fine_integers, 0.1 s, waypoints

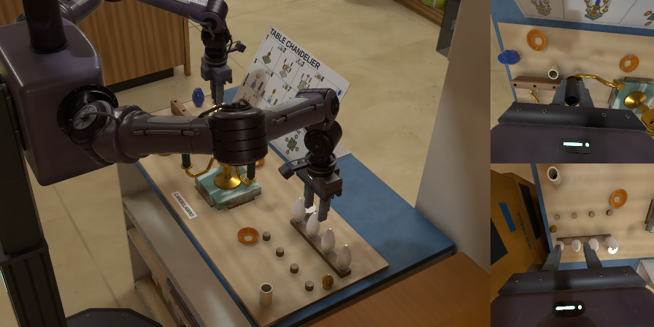R 505 -366 1009, 0 0 -100, -1 100 0, 43. L 572 242 954, 1 0 -100, 0 -100 0, 21. Base. Camera -199 -1228 2022, 40 67 -62, 86 -50 1
50470,-36577,100901,-214,31412,-50,4337,57170,24153,95383,-31387,38,-150,2137,0,0,0

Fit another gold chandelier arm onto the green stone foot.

50486,-36592,100894,-203,31560,-3,4337,55225,21850,97089,-31399,223,64,0,-18,0,2
